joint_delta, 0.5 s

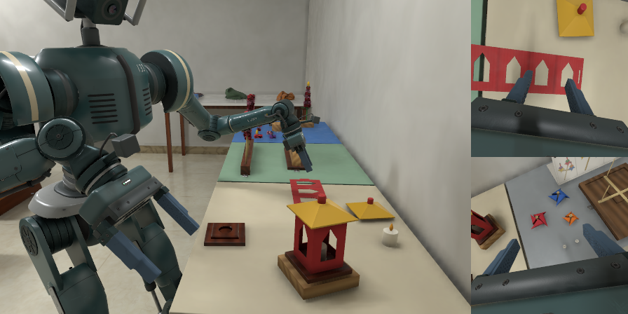R joints 33 61 -31 131 -135 71 39, 481 -234 246, 72 20 -67, 27 -96 0, 110. L joints -15 49 29 110 -130 83 19, 393 519 129, 44 10 -89, 36 -93 7, 57. Torso joints 383. Base. Camera 787 -539 510, -52 80 -30, 84 54 -1

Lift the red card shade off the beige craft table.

L542501410329446427492500 B500500500
